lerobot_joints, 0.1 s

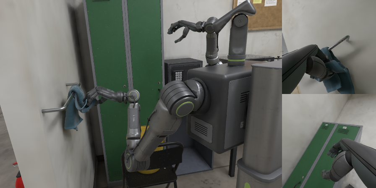R joints 76 32 124 42 -98 37, 628 -121 1391, 64 42 -64, 60 25 76, 60, tips 18 17 148, 25 94 149, 5 94 149, -15 95 145, -33 97 130. L joints 26 14 131 -68 -90 26, 563 500 1073, 30 80 -53, -20 -49 -85, 0, tips 20 -46 148, 27 -65 151, 5 -62 151, -15 -58 145, -33 -60 130. Torso joints 656. Camera -438 673 1400, 86 -42 -29, -46 -89 -6
{"right_j1.pos": 75.6, "right_j2.pos": 32.0, "right_j3.pos": 124.5, "right_j4.pos": 42.4, "right_j5.pos": -97.5, "right_j6.pos": 36.8, "right_grip.pos": 52, "right_thumb_x.pos": 17.9, "right_thumb_y.pos": 17.1, "right_thumb_z.pos": 147.7, "right_index_x.pos": 24.9, "right_index_y.pos": 94.4, "right_index_z.pos": 149.0, "right_middle_x.pos": 4.5, "right_middle_y.pos": 94.4, "right_middle_z.pos": 149.0, "right_ring_x.pos": -15.1, "right_ring_y.pos": 95.3, "right_ring_z.pos": 144.6, "right_little_x.pos": -32.9, "right_little_y.pos": 97.4, "right_little_z.pos": 129.8, "left_j1.pos": 25.8, "left_j2.pos": 14.0, "left_j3.pos": 130.8, "left_j4.pos": -68.4, "left_j5.pos": -89.7, "left_j6.pos": 26.4, "left_grip.pos": 0, "left_thumb_x.pos": 20.3, "left_thumb_y.pos": -46.0, "left_thumb_z.pos": 148.2, "left_index_x.pos": 27.3, "left_index_y.pos": -64.8, "left_index_z.pos": 150.9, "left_middle_x.pos": 5.3, "left_middle_y.pos": -62.0, "left_middle_z.pos": 150.6, "left_ring_x.pos": -14.7, "left_ring_y.pos": -57.6, "left_ring_z.pos": 144.9, "left_little_x.pos": -33.3, "left_little_y.pos": -60.0, "left_little_z.pos": 130.3, "t1.pos": 656.4}

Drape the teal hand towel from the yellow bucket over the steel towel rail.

{"right_j1.pos": 75.6, "right_j2.pos": 32.0, "right_j3.pos": 124.5, "right_j4.pos": 42.4, "right_j5.pos": -97.5, "right_j6.pos": 36.8, "right_grip.pos": 52, "right_thumb_x.pos": 18.0, "right_thumb_y.pos": 17.0, "right_thumb_z.pos": 147.7, "right_index_x.pos": 24.8, "right_index_y.pos": 94.9, "right_index_z.pos": 149.0, "right_middle_x.pos": 4.6, "right_middle_y.pos": 94.4, "right_middle_z.pos": 148.9, "right_ring_x.pos": -15.1, "right_ring_y.pos": 95.5, "right_ring_z.pos": 144.6, "right_little_x.pos": -32.7, "right_little_y.pos": 97.4, "right_little_z.pos": 129.7, "left_j1.pos": 25.8, "left_j2.pos": 14.1, "left_j3.pos": 130.8, "left_j4.pos": -68.4, "left_j5.pos": -89.7, "left_j6.pos": 26.4, "left_grip.pos": 7, "left_thumb_x.pos": 18.2, "left_thumb_y.pos": -38.5, "left_thumb_z.pos": 147.2, "left_index_x.pos": 25.0, "left_index_y.pos": -73.9, "left_index_z.pos": 149.5, "left_middle_x.pos": 5.2, "left_middle_y.pos": -74.2, "left_middle_z.pos": 150.5, "left_ring_x.pos": -15.3, "left_ring_y.pos": -78.6, "left_ring_z.pos": 145.9, "left_little_x.pos": -33.8, "left_little_y.pos": -79.0, "left_little_z.pos": 130.8, "t1.pos": 656.4}
